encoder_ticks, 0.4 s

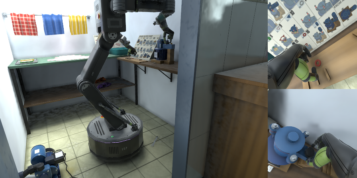R joints 88 14 -99 87 52 -68 75, 561 23 957, 1 -1 -100, 99 14 0, 27, tips 14 17 124, 15 75 126, 7 44 66, -10 42 58, -22 41 52. L joints 28 86 -71 102 26 -24 71, 381 478 792, -1 1 -100, -99 -15 0, 23, tips 16 -21 106, 17 -73 107, 6 -44 74, -10 -41 66, -21 -39 60. Torso joints 458. Base. Camera -316 -1296 1027, 35 88 -32, 93 -38 -3
3048,2206,925,3033,2638,1274,2903,27,14,17,124,15,75,126,7,44,66,-10,42,58,-22,41,52,2364,3032,1240,3214,2341,1777,2852,23,16,-21,106,17,-73,107,6,-44,74,-10,-41,66,-21,-39,60,458,0,0,2048

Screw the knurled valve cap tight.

3068,2270,901,2974,2940,1548,2285,17,15,24,124,15,68,126,7,43,74,-10,40,66,-21,39,60,2367,3034,1240,3215,2347,1777,2846,23,16,-20,106,17,-73,107,6,-44,74,-10,-41,67,-21,-39,60,456,0,0,2048
